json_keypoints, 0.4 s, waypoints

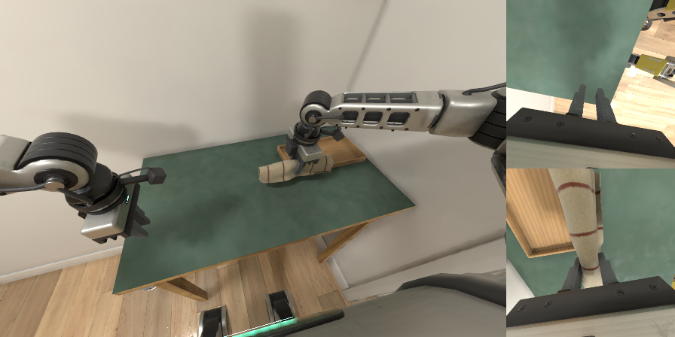R 448 -224 75, 9 1 -100, -99 -7 -9, 28. L 318 193 106, 0 0 -100, -100 -6 0, 20. Base. Head -12 48. Camera 117 -16 472, 65 -14 -74, -21 -98 0
{"right": {"points": [437.0, -224.2, 194.4, 472.3, -221.8, 77.2, 424.1, -225.2, 72.7]}, "left": {"points": [317.9, 193.4, 226.2, 297.9, 191.9, 106.2, 338.0, 194.4, 106.3]}, "base": [0.0, 0.0, 0.000], "head": [-0.209, 0.839]}

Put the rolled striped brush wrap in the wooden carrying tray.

{"right": {"points": [485.7, -290.9, 193.1, 525.8, -287.7, 77.7, 479.9, -291.0, 71.1]}, "left": {"points": [317.9, 193.2, 226.1, 297.9, 191.7, 106.1, 338.1, 194.2, 106.2]}}
